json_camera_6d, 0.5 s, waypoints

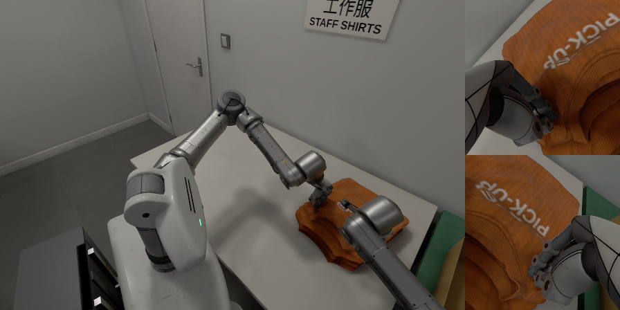R 423 287 739, -13 83 55, 84 -20 50, 0, tips 19 48 129, 28 53 134, 5 48 132, -11 55 131. L 321 188 876, -14 82 55, -84 19 -50, 0, tips 18 -46 132, 26 -56 136, 6 -53 135, -11 -55 132. Base. Camera 792, -2 -78 -63
{"right": {"position": [0.423, 0.287, 0.739], "rotation": [-0.523, -0.528, 0.670, 0.842, -0.196, 0.503], "gripper": 0.000, "thumb": [0.019, 0.048, 0.129], "index": [0.028, 0.053, 0.134], "middle": [0.005, 0.048, 0.132], "ring": [-0.011, 0.055, 0.131]}, "left": {"position": [0.321, 0.188, 0.876], "rotation": [0.518, 0.535, -0.667, -0.844, 0.192, -0.501], "gripper": 0.000, "thumb": [0.018, -0.046, 0.132], "index": [0.026, -0.056, 0.136], "middle": [0.006, -0.053, 0.135], "ring": [-0.011, -0.055, 0.132]}, "base": [0.000, 0.000, 0.000]}

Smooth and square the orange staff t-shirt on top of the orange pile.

{"right": {"position": [0.424, 0.289, 0.742], "rotation": [-0.523, -0.528, 0.669, 0.842, -0.199, 0.501], "gripper": 0.000, "thumb": [0.024, 0.072, 0.116], "index": [0.019, 0.033, 0.124], "middle": [0.006, 0.042, 0.129], "ring": [-0.011, 0.051, 0.131]}, "left": {"position": [0.321, 0.191, 0.878], "rotation": [0.518, 0.535, -0.667, -0.844, 0.195, -0.499], "gripper": 0.000, "thumb": [0.026, -0.082, 0.112], "index": [0.019, -0.030, 0.124], "middle": [0.005, -0.039, 0.128], "ring": [-0.011, -0.051, 0.132]}, "base": [0.000, 0.000, 0.000]}
